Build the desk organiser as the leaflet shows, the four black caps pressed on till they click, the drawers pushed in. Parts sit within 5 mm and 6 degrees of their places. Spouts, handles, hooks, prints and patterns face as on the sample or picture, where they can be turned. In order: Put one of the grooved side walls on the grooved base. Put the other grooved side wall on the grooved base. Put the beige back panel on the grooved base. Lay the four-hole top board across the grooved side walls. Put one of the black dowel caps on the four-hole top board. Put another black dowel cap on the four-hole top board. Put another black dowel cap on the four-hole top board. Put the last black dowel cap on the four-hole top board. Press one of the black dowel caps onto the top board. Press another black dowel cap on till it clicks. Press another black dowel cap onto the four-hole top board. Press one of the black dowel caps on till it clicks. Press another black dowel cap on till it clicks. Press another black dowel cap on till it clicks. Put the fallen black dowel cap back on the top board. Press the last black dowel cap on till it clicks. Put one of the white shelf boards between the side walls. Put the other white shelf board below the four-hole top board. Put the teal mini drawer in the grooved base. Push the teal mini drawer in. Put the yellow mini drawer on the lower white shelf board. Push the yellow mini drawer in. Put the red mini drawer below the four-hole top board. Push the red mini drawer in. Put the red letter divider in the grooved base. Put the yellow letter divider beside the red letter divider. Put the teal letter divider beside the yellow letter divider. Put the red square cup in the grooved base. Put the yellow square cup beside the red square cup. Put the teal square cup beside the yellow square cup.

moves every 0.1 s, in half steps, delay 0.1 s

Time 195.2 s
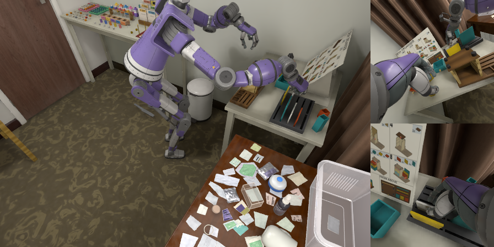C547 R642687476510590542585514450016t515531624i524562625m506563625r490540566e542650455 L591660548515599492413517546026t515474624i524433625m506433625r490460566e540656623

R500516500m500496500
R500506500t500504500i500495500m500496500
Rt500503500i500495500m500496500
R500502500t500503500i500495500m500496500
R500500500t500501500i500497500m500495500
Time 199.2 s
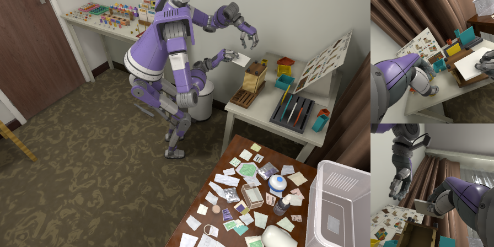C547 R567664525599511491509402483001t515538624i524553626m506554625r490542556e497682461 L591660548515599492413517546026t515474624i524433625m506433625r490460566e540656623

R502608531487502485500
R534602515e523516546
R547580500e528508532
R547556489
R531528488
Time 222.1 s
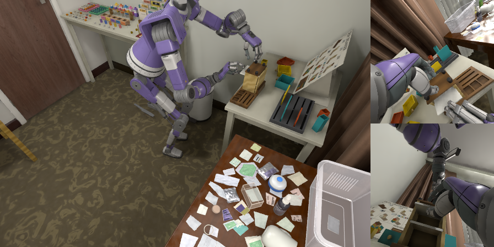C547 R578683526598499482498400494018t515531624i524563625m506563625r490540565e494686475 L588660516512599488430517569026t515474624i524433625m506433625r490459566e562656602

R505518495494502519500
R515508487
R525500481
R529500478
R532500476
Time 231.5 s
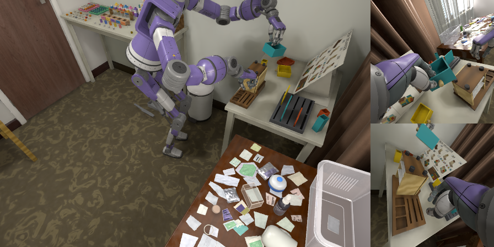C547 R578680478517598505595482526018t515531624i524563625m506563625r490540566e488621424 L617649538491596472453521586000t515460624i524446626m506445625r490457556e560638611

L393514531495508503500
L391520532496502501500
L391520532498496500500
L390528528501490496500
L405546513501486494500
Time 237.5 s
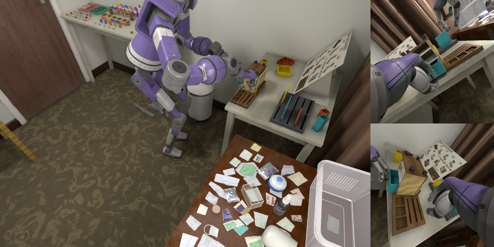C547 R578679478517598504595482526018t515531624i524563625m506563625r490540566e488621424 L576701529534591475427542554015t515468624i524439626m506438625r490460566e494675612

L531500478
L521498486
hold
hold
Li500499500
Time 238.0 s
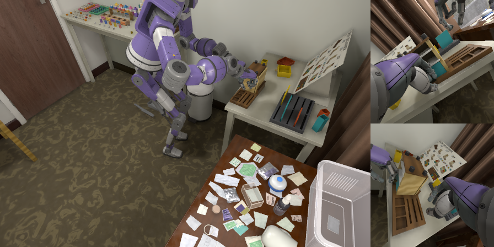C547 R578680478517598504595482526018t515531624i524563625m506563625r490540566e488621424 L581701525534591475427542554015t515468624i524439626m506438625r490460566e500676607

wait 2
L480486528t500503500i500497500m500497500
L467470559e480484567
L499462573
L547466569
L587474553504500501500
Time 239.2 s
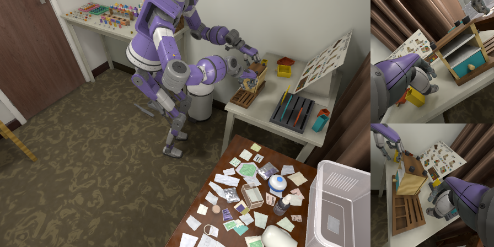C547 R578679478517598504595482526018t515531624i524563625m506563625r490540566e488621424 L602691544532593481426537556021t515471624i524435625m506435625r490460566e522666622

L610484511507486508500
L612482513504480509500
L610490519502476511500
L606504528500472510500
L591532542498466510500
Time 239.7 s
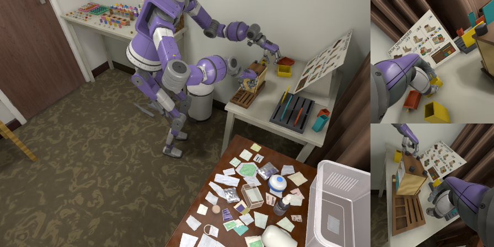C547 R578680478517598504595482526018t515531624i524563625m506563625r490540566e488621424 L634687548525596491415526546021t515471624i524435625m506435625r490460566e544658609

L566556547498466510500
L534546532499478506500
L512518513
hold
hold
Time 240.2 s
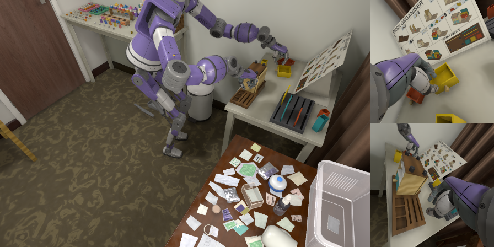C547 R578680478517598504595482526018t515531624i524563625m506563625r490540566e488621424 L649695557520598495406520527021t515471624i524435625m506435625r490460566e550654600

hold
hold
L498512500
L498526500t500497500i500503500m500502500
L498540500t500496499i500502499
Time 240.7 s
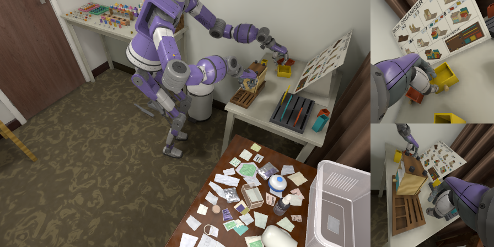C547 R578680478517598505595482526018t515531624i524563625m506563625r490540566e488621424 L649696557520598495406521527021t515471624i524435625m506435625r490460566e550654600

L500544500t501492498i499504499m500503499r500499498
L500534502t500496500i500504500m500504500r500499500
L500518500t500499501i500503501m500504500r500500501
Lt499500501i500503500m500504500
L500502500t500497500i500505500m500504500
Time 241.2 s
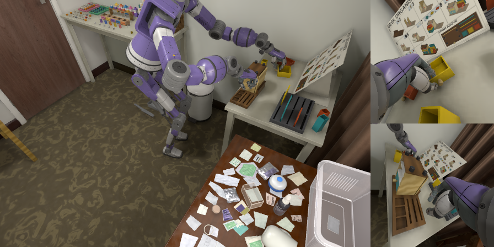C547 R578680478517598504595482526018t515531624i524563625m506563625r490540566e488621424 L649704557520598495406521527010t515465624i524441625m506441625r490459566e549656598

Lt500496500i500505500m500504500
Lt500496500i500505500m500504500
L500494500t500496500i500505500m500504500
L500484500t499500500i500501500m501500500
L500472500t500495498i499503499m500501499r500500499
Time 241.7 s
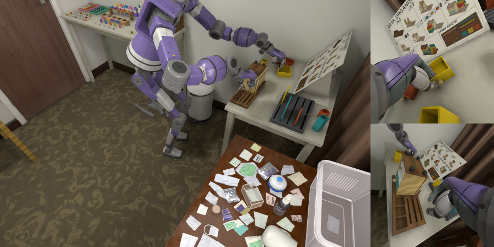C547 R578680478517598505595482526018t515531624i524563625m506563625r490540566e488621424 L649704557520598495406521527002t515463625i524446626m506446626r490460566e549656598

L500468500t501489496i498504498m500503498r500500497
L500476500t502486495i498506497m499506497
Lt502488496r500500497
L500498500i499507497m499507497r500500497
Lr500500497
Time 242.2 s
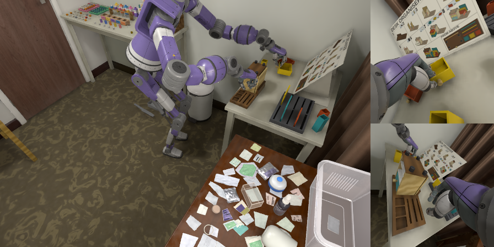C547 R578680478517598505595482526018t515531624i524563625m506563625r490540566e488621424 L649698557520598495406521527000t515461624i523446625m506445625r490460563e550655600

Lm500506497r500500497
hold
L496494501r500499497
L479460504
L460422508e485504544
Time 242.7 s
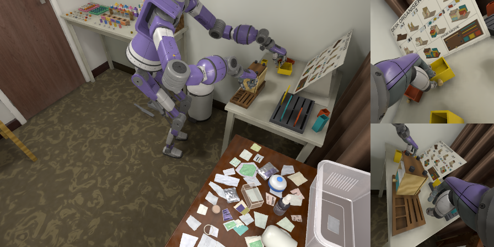C547 R578680478517598505595482526018t515531624i524563625m506563625r490540566e488621424 L648697557520598495406520527000t515461624i524446625m506446625r490459558e549655600

L449404508499502504500t501488496r500499498
L446400505496506509500
L443404498494512517500
L442406496495518525500
L437406491494520527500
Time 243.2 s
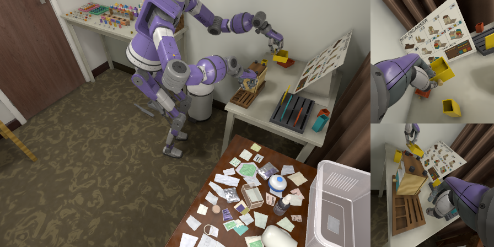C547 R578680478517598505595482526018t515531624i524563625m506563625r490540566e488621424 L634673558512599491406514532000t515461624i524446625m506446625r490458556e548654610

L431412488495520525500
L424422482497520524500
L419434479498520520500
L407446474497518514500
L397466474498516510500
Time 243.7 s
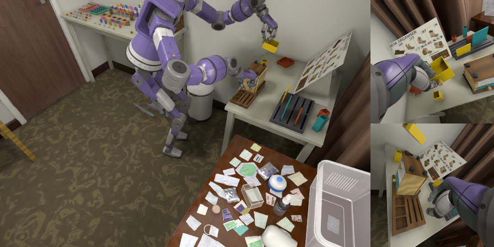C547 R578680478517598505595482526018t515531624i524563625m506563625r490540566e488621424 L614653554491599488412498547000t515461624i524446625m506446625r490458556e553647613

L393492473499516506500
L393514473500514500500
L401538477499512496500
L406556478498512491500
L417576476497512485500
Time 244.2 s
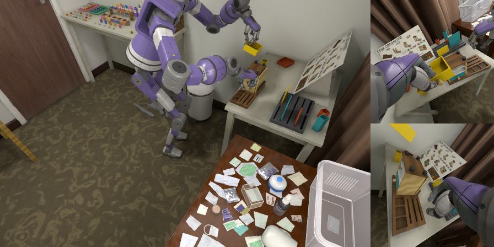C547 R578680478517598505595482526018t515531624i524563625m506563625r490540566e488621424 L587655547491599489418499557000t515461624i524446625m506446625r490458556e546654616

L432586475496510481500
L447592472496508479500
L461594469496508479500
L482582470496506481500
L502564472497504487500
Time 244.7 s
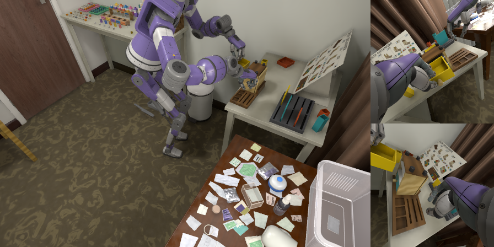C547 R578680478517598505595482526018t515531624i524563625m506563625r490540566e488621424 L573678540507599486424515564000t515461624i524446625m506446625r490458556e523666623

L510536482
L506516491
L502504498
L500502500498500498500
hold
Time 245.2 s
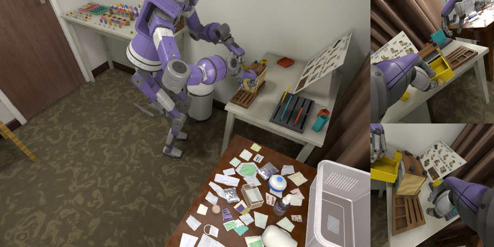C547 R578679478517598504595482526018t515531624i524563625m506563625r490540566e488621424 L574685537511598485426519564000t515461624i524447625m506446625r490458556e517668621

hold
hold
hold
L506498499505502505500t502488496r500499500
L511496496508504510500
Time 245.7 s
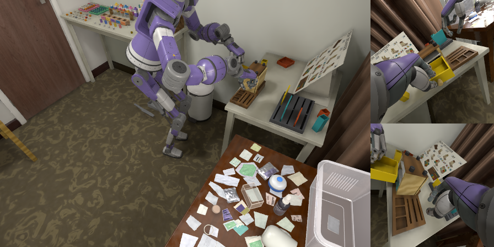C547 R578680478517598505595482526018t515531624i524563625m506563625r490540566e488621424 L575685537512598484426520564000t515461624i524447625m506446625r490458556e517668622

L512496492
L508500493
L505500495
L505498497496500497500
L508502502495500493500
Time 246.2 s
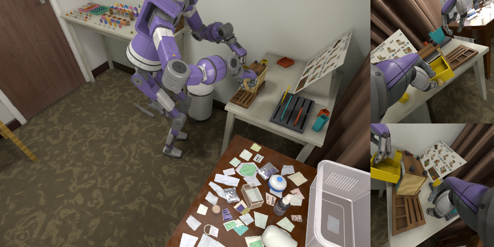C547 R578680478517598504595482526018t515531624i524563625m506563625r490540566e488621424 L577685535508599487426514566000t515461624i524446625m506446625r490457556e522668619

L511506506493500492500
L512508502493500492500
L511506494493498494500
L506504483497490495500
L501502476498480498500
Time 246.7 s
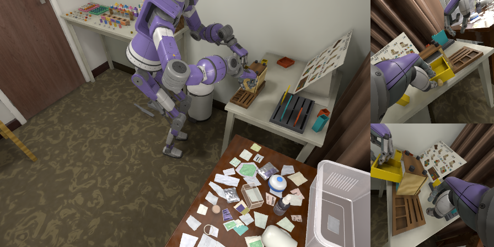C547 R578680478517598505595482526018t515531624i524563625m506563625r490540566e488621424 L580686535514597482427522564000t515461624i524447625m506446625r490457556e519668621

L497500483500484500500
L497498493500492500500
hold
L500500500
hold
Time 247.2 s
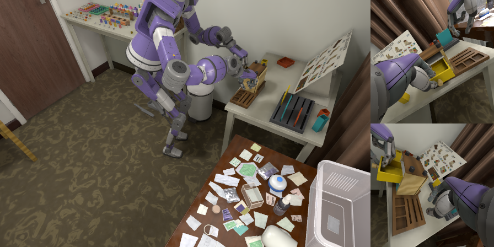C547 R578680478517598504595482526018t515531624i524563625m506563625r490540566e488621424 L580686532516597483421523557000t515461624i524447625m506446625r490457556e517671614

hold
L519500486
L536500475t502490497i499505499m499504499
L529500478t501497499i500502499m500501499
Lt500501500i500500499m500499500
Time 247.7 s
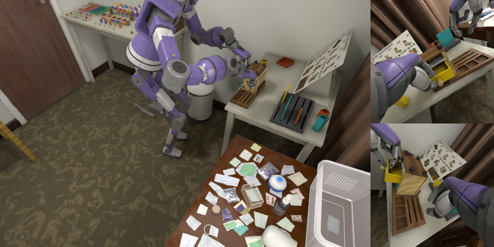C547 R578680478517598504595482526018t515531624i524563625m506563625r490540566e488621424 L584686529516597483421522557000t516461624i524446626m506446625r490457556e520671611

L500500500500500500500t500501500i500499500
Lt500501500i500498500m500498500
Lt500502500i500497500m500497500
Lt500506500i500494500m500494500r500501502
Lm500493500r500501505
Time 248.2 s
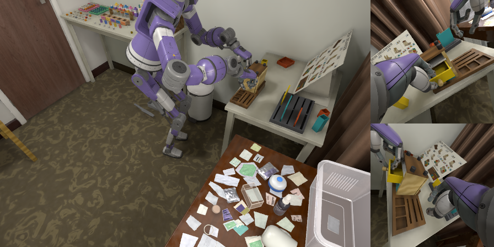C547 R578680478517598505595482526018t515531624i524563625m506563625r490540566e488621424 L584686528516597483421522557005t515464624i524444625m506444625r490457556e521671610

Lt500503500i500496500m500493500r500503506
Lm500494501r500502506
L500494498m500495501r500501505
L500472500
L496454501r500500502
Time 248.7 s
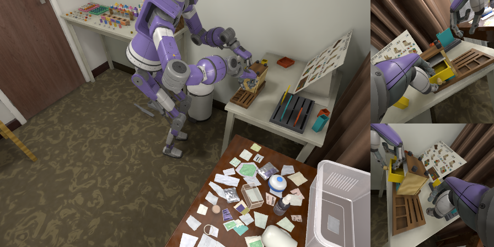C547 R578680478517598505595482526018t515531624i524563625m506563625r490540566e488621424 L584686528516597484421522557016t515468624i524438625m506437625r490460564e521671610

L474466509498500491500m500499501
L452488516493500484500
L434502521490500480500m500501500
L439508520490500480500m500503499
L463534511493500484500e433500537
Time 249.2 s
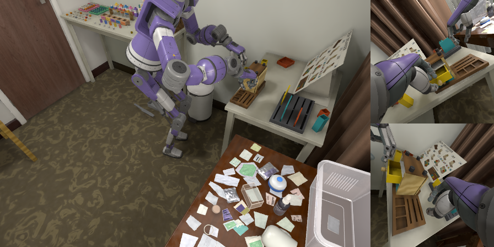C547 R578680478517598505595482526018t515531624i524563625m506563625r490540566e488621424 L576680531525595479424533556017t515468624i524438625m506435626r490460566e513672615

L492558498494500489500
L510548492
L517518487
L526502481
L532500476
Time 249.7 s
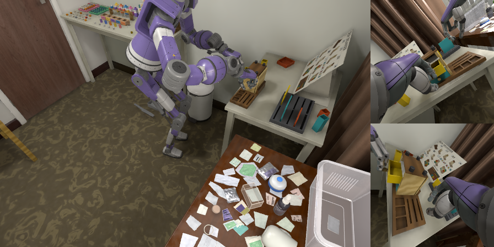C547 R578679478517598504595482526018t515531624i524563625m506563625r490540566e488621424 L574688530534591475427542554015t515468624i524438625m506438625r490460566e503672619

L534500474
L532500476
L521500486
hold
hold
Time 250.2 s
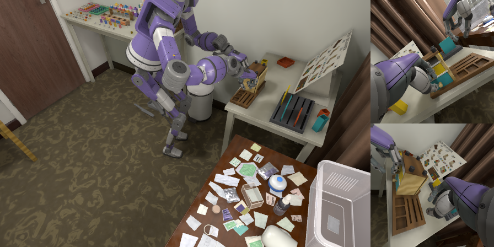C547 R578680478517598504595482526018t515531624i524563625m506563625r490540566e488621424 L581688525533591475427541554015t515468624i524438625m506438625r490460566e510674613

L500500500
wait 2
L488494508
L480484518t500502500i499497500m500498500
L492456529495492505500
L513432537487484512500i500498500
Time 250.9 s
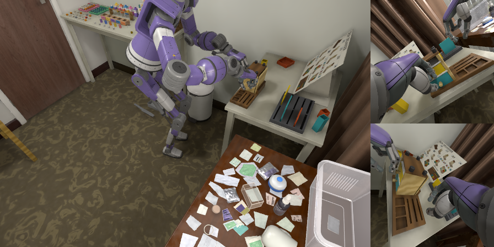C547 R578680478517598505595482526018t515531624i524563625m506563625r490540566e488621424 L580688526533591475427542554016t515468624i524438625m506438625r490460566e508673614

L538434551483480515500
L559458561482478517500
L570476564480476516500e528484522
L577488563480474516500
L583496564480474516500
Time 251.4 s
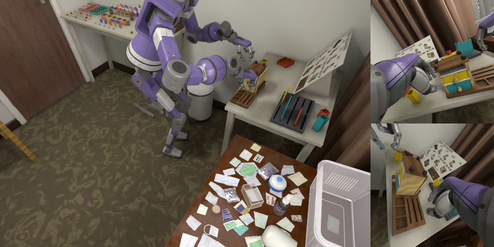C547 R578679478517598505595482526018t515531624i524563625m506563625r490540566e488621424 L590674540527591467414538534020t515470624i524436625m506436625r490460566e514671618

L588500568478472516500
L592502566479470514500
L594504567481470512500
L595508563481470512500
L595510563481468512500
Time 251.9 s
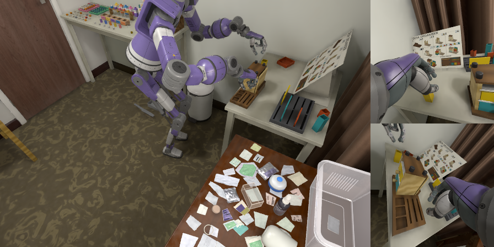C547 R578680478517598504595482526018t515531624i524563625m506563625r490540566e488621424 L610674555524587457405530507020t515470624i524436625m506436625r490460566e521668619

L594514559483466511500
L595520555485466511500
L596530547487466512500
L597540543487464512500
L590556529487464512500
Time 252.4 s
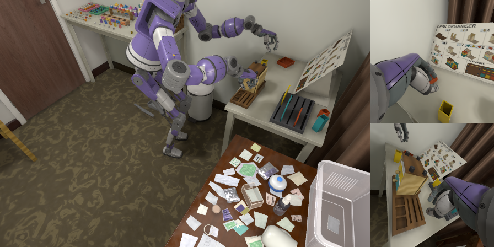C547 R578679478517598504595482526018t515531624i524563625m506563625r490540566e488621424 L639678572528582451405515472020t515470624i524436625m506436625r490460566e533665611

L582568517489466512500
L565578501492468511500
L547574491494472509500
L525548489497482505500
L509516496
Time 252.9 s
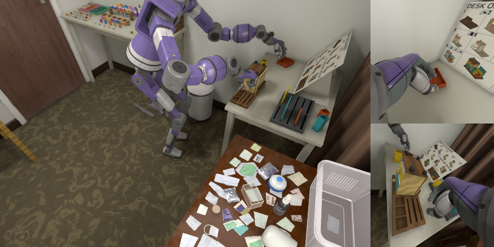C547 R578680478517598504595482526018t515531624i524563625m506563625r490540566e488621424 L658696576533580451416501445020t515470624i524436625m506436625r490460566e547658596

L500504500502498500500
hold
hold
L500500498
hold
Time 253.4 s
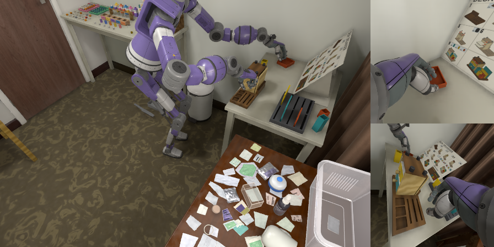C547 R578680478517598505595482526018t515531624i524563625m506563625r490540566e488621424 L659698575534581452418500443020t515470624i524436625m506436625r490460566e548657594

hold
L500510500
L498522500t500498500i500502500m500502500
L498530500t500496499i500501500m500501500
L500532502t500492498i499503499m500503499r500500498
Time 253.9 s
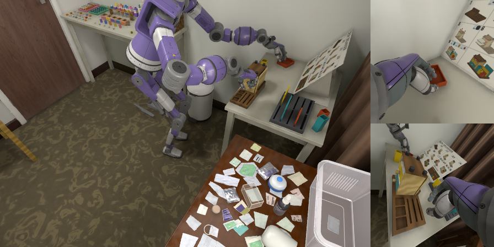C547 R578680478517598505595482526018t515531624i524563625m506563625r490540566e488621424 L659701575534581452418500443018t515469624i524437625m506437625r490460566e548657594

L500524500t500496500i500504500m500504500r500500501
L500514500r500500501
L500506500t500499501i500503501m500503501
Lt500497500i500505500m500504500
Lt500496500i500505500m500504500
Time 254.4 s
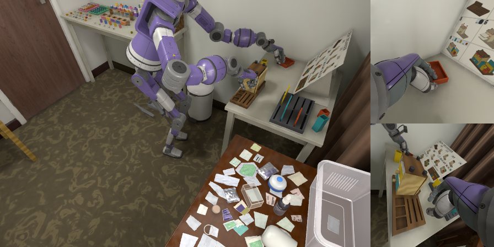C547 R578679478517598505595482526018t515531624i524563625m506563625r490540566e488621424 L659705575534581452418500443009t515464624i524441625m506441625r490460566e548657593

Lt500496500i500506500m500505500
L500496500t500496500i500505500m500504500
L500486500t500501500i500501499m500505500
L500474500t500495498i499503498m500501499r500500499
L500466500t501490496i499504498m500502498r500500497
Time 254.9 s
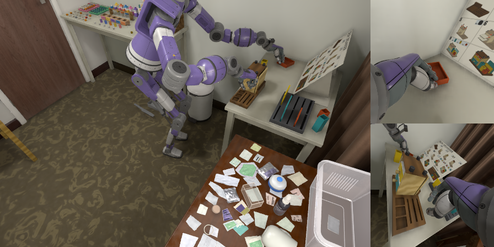C547 R578680478517598505595482526018t515531624i524563625m506563625r490540566e488621424 L659704575534581452418500443002t515463625i524446626m506446626r490460566e548657593

L500476500t501489496
L500488500t501491497i499505499m499503498r500500497
Lm499504498r500500497
L500500500r500500497
Li498505498r500500497
